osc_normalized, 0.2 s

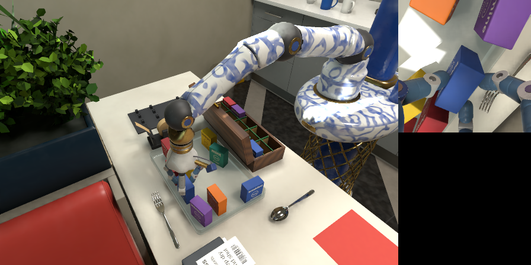R 711 -3 75, 6 0 -100, 100 0 6, 35, tips 0 -28 146, 20 14 144, -20 14 144. Base. Camera 884 426 674, -36 -66 -66, -86 51 -4

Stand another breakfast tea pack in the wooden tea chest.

[-0.002, 0.000, 0.082, 0.000, 0.000, 0.000, 1.00, 0.000, 0.047, -0.026, -0.042, -0.024, -0.028, 0.051, -0.030, -0.032, 0.000, 0.000, 0.000]
